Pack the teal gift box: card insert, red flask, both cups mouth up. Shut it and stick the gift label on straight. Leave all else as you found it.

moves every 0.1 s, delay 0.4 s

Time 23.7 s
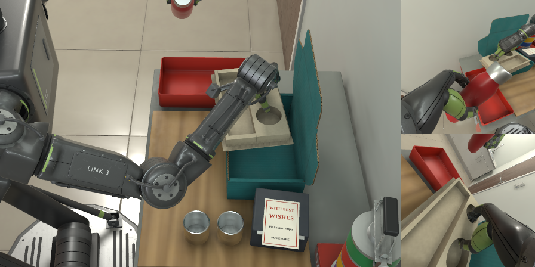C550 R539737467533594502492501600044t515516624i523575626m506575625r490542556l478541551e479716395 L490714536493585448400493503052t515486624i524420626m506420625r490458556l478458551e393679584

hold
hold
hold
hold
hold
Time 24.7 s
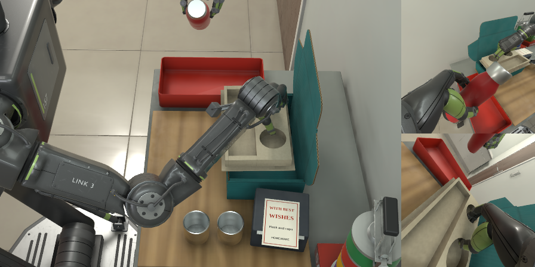C550 R541737453533594499502501600044t515516624i523575626m506575625r490542556l478541551e473716385 L498714526488585449401493512052t516486624i524420626m506420625r490458556l478458551e409679583

R513504498501500502500 L506499493515511496500
R513507498501500502500 L510500490524512495500
R508509499501500502500 L513500488529509495500
R503511499 L513499486532501495500
R499511499 L512499486532493494500
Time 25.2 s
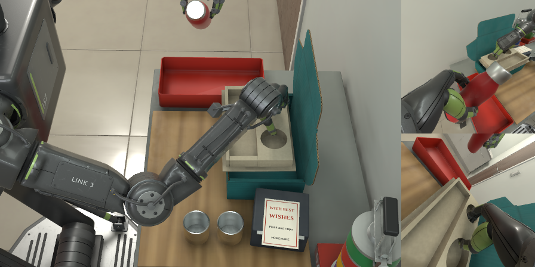C550 R542737452532595499502500600044t515516624i523575626m506575625r490542556l478541551e473715386 L499714526487589455402494517052t515486624i524420625m506420625r490457556l478458551e411681583

R498512498 L509499488528487494500
R498513498 L507499490522485494500
R499518499 L504499494514488496500
R499523500 L501499497t502482497
R498525501
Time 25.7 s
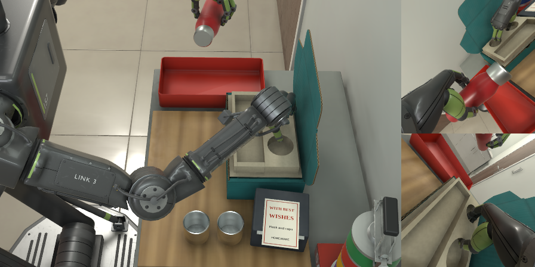C550 R546744452530595500502499600044t515516624i523575626m506575625r490542556l478541551e474715389 L506715522494600508402493517052t514486624i524420625m506420625r490457556l478458551e436697575

R498524500
R498520499
R499514498
R499508498
hold
